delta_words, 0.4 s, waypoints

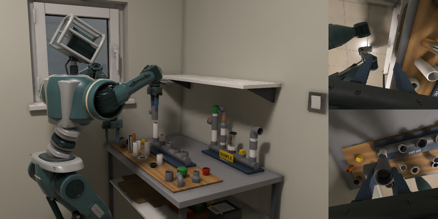R -55 291 1829, 0 100 0, 48 1 -88, 38. L -286 456 1662, 0 100 1, 92 0 40, 47. Base. Camera 568, 0 17 99, 100 -1 0

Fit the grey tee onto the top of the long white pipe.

R right 6 down 22 away 4 tipaway 0 close 38 L right 0
